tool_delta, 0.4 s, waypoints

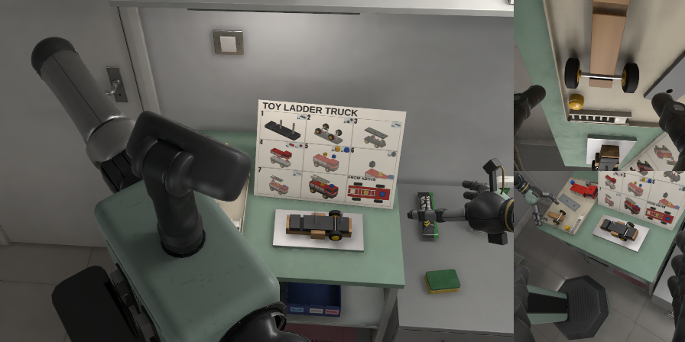R 337 932 680, -51 61 60, 85 24 47, 126, tips 0 -75 145, 23 74 147, 0 74 147, -23 74 147. L -259 1360 948, 34 94 -3, 8 1 100, 98, tips 0 58 145, 23 -103 129, 0 -57 146, -23 -103 129. Base. Camera 1443, -2 77 64, 100 3 0

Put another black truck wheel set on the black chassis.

R500500500500500500500 L493502547500500501501t500500500i500500500m500500500r500500500 B500500500
